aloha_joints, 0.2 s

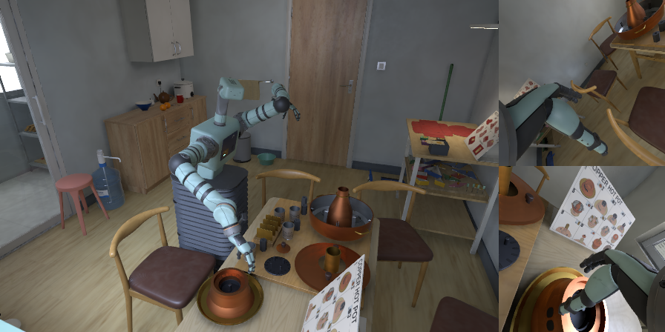R joints 75 101 -90 73 103 -35 40, 514 -667 877, 3 -1 -100, 84 -54 3, 70, tips 13 -4 105, 18 80 106, 3 79 106. L joints 129 17 87 124 34 144 8, 350 445 1103, 0 1 -100, -100 9 0, 81, tips 13 10 103, 18 -89 104, 3 -90 105. Torso joints 180. Base. Camera 876 -1447 1658, -36 83 -42, 92 39 -1
[2.246, 0.301, 1.519, 2.156, 0.591, 2.505, 0.137, 1.00, 0.013, 0.010, 0.103, 0.018, -0.089, 0.104, 0.003, -0.090, 0.105, 1.301, 1.757, -1.578, 1.276, 1.794, -0.615, 0.690, 0.87, 0.013, -0.004, 0.105, 0.018, 0.080, 0.106, 0.003, 0.079, 0.106, 0.180, 0.000, 0.000, 0.000]

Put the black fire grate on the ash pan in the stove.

[2.245, 0.301, 1.521, 2.157, 0.592, 2.505, 0.135, 1.00, 0.013, 0.010, 0.103, 0.018, -0.089, 0.104, 0.003, -0.090, 0.105, 1.432, 1.695, -1.678, 1.373, 1.544, -0.715, 1.100, 1.00, 0.013, -0.010, 0.104, 0.018, 0.089, 0.104, 0.003, 0.090, 0.105, 0.181, 0.000, 0.000, 0.000]
